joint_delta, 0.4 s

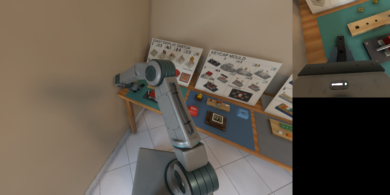R joints -25 52 25 84 105 -65 123, 630 302 17, 55 -40 -73, -59 -81 0, 25. Torso joints 449. Base. Camera 1 160 635, 64 8 -76, 13 -99 0

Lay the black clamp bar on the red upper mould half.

R515462510529499514472475 B500500500
